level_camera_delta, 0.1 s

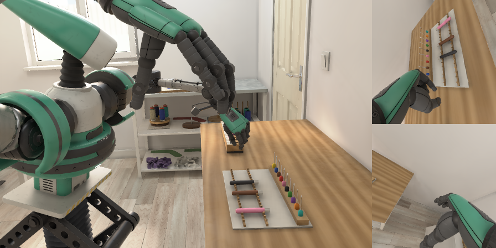R -13 88 410, 0 100 0, 97 0 -26, 96, tips 15 -12 123, 21 106 124, 4 106 125, -13 107 122, -28 104 102. L 167 419 1138, 20 92 34, -55 -18 81, 8, tips 15 -31 125, 16 -63 125, 7 -44 75, -10 -40 66, -22 -39 59. Base. Camera 522, -1 28 96, 100 5 0

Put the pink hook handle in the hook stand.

R500500500 L501499459491510514501t500499500i500500500m500500500r500499499l500500500 B500500500
